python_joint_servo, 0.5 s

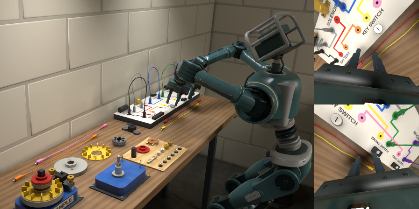R joints 114 27 -109 102 92 -77 21, 494 -97 899, 28 -7 -96, 75 -61 27, 35. L joints 115 25 -110 98 96 -75 8, 505 86 904, 27 3 -96, -85 -45 -26, 36. Torso joints 264. Base. Camera -251 1676 1523, 44 -83 -34, -87 -49 6
right.servo_j([1.991, 0.468, -1.901, 1.777, 1.612, -1.351, 0.370])
right.gripper.move(0.035)
left.servo_j([2.011, 0.439, -1.924, 1.713, 1.672, -1.303, 0.132])
left.gripper.move(0.036)
torso.move(0.264)
base.move(0.000, 0.000, 0.000)

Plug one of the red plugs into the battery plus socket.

right.servo_j([2.010, 0.451, -1.943, 1.715, 1.714, -1.581, 0.028])
left.servo_j([2.041, 0.359, -1.975, 1.678, 1.725, -1.532, -0.063])
